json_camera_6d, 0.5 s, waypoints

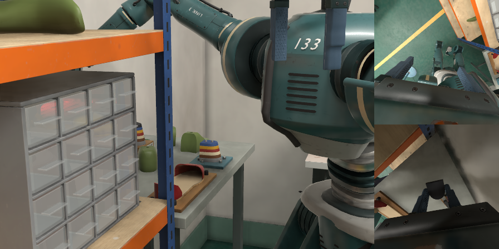R -301 57 1346, 1 98 22, -74 -14 65, 40. L 155 -92 672, 1 97 23, -37 -21 90, 110. Base. Camera 460, -1 -98 -22
{"right": {"position": [-0.301, 0.057, 1.346], "rotation": [-0.669, 0.164, -0.725, -0.743, -0.141, 0.654], "gripper": 0.040}, "left": {"position": [0.155, -0.092, 0.672], "rotation": [-0.928, 0.095, -0.361, -0.373, -0.208, 0.904], "gripper": 0.110}, "base": [0.000, 0.000, 0.000]}

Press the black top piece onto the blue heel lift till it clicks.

{"right": {"position": [-0.240, 0.050, 1.374], "rotation": [-0.760, 0.145, -0.634, -0.650, -0.163, 0.742], "gripper": 0.027}, "left": {"position": [0.155, -0.092, 0.672], "rotation": [-0.928, 0.095, -0.361, -0.373, -0.208, 0.904], "gripper": 0.110}, "base": [0.000, 0.000, 0.000]}
